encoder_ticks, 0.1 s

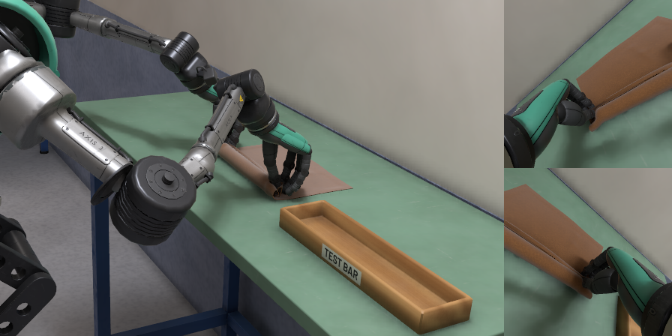R joints 49 41 -44 106 33 -80 44, 562 -171 878, -1 0 -100, 100 0 -1, 0, tips 16 40 125, 23 53 126, 4 49 126, -12 47 122, -28 49 109. L joints 87 34 -90 100 45 -71 73, 569 60 881, 1 -1 -100, -100 0 -1, 0, tips 16 -40 125, 21 -54 127, 4 -49 126, -13 -47 122, -27 -49 109. Torso joints 237. Base. Camera -148 -1313 1427, 46 81 -36, 88 -48 5
2607,2517,1548,3260,2422,1135,2551,0,16,40,125,23,53,126,4,49,126,-12,47,122,-28,49,109,3032,2440,1027,3180,2555,1236,2879,0,16,-40,125,21,-54,127,4,-49,126,-13,-47,122,-27,-49,109,237,0,0,2048

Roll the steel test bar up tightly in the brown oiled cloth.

2575,2548,1554,3317,2419,1123,2575,0,18,63,115,20,40,121,4,43,122,-12,47,122,-28,49,109,3032,2462,1012,3237,2542,1217,2914,0,18,-64,114,20,-38,120,4,-42,122,-13,-48,121,-27,-49,109,238,0,0,2048
